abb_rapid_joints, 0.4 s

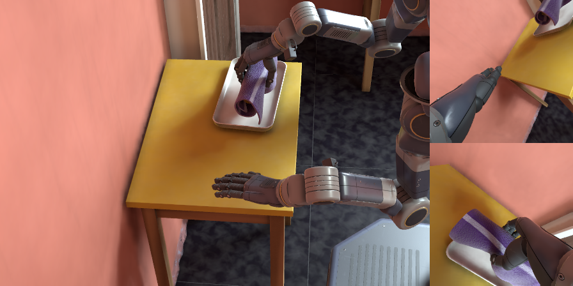R joints 53 35 -72 113 17 -83 29, 494 -174 842, 7 0 -100, 100 5 7, 49, tips 18 16 125, 20 81 125, 4 81 125, -12 80 121, -28 78 109. L joints -5 5 42 122 37 -93 -54, 416 284 848, 26 2 -96, -87 44 -22, 30, tips 55 -103 75, 27 -143 97, 4 -154 102, -17 -145 97, -40 -123 85. Torso joints 512. Base. Camera 224 1228 2008, 20 -69 -70, -97 -21 -7
T_ROB_R: MoveAbsJ [53.3,35.2,-72.2,112.7,17.3,-82.8,28.8], vmax, fine, tool0;
T_ROB_R: g_MoveTo 49.5;
T_ROB_R: Set_thumb [17.6,16.4,124.7];
T_ROB_R: Set_index [20.4,81.2,125.2];
T_ROB_R: Set_middle [3.5,80.6,125.0];
T_ROB_R: Set_ring [-12.4,80.1,121.4];
T_ROB_R: Set_little [-27.9,78.0,109.0];
T_ROB_L: MoveAbsJ [-5.2,5.1,42.4,122.3,37.1,-92.6,-53.7], vmax, fine, tool0;
T_ROB_L: g_MoveTo 29.9;
T_ROB_L: Set_thumb [55.0,-103.4,74.7];
T_ROB_L: Set_index [27.0,-143.0,97.3];
T_ROB_L: Set_middle [4.3,-153.7,101.9];
T_ROB_L: Set_ring [-17.2,-145.1,97.5];
T_ROB_L: Set_little [-40.0,-122.6,85.0];
Set_torso [511.9];
Set_base [0.0,0.0,0.0];

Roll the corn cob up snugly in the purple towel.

T_ROB_R: MoveAbsJ [29.0,40.1,-68.4,109.2,13.7,-95.8,47.3], vmax, fine, tool0;
T_ROB_R: g_MoveTo 34.7;
T_ROB_R: Set_thumb [16.6,40.9,119.5];
T_ROB_R: Set_index [20.5,68.3,123.6];
T_ROB_R: Set_middle [4.5,73.5,124.4];
T_ROB_R: Set_ring [-12.0,77.9,120.8];
T_ROB_R: Set_little [-27.8,76.8,109.1];
T_ROB_L: MoveAbsJ [-3.8,-8.5,43.7,129.9,46.1,-88.9,-52.7], vmax, fine, tool0;
T_ROB_L: Set_thumb [55.1,-103.5,74.6];
T_ROB_L: Set_index [26.9,-143.0,97.3];
T_ROB_L: Set_middle [4.8,-153.2,102.0];
T_ROB_L: Set_ring [-17.1,-144.2,97.8];
T_ROB_L: Set_little [-40.1,-122.8,84.7];
Set_base [-0.1,0.0,0.0];
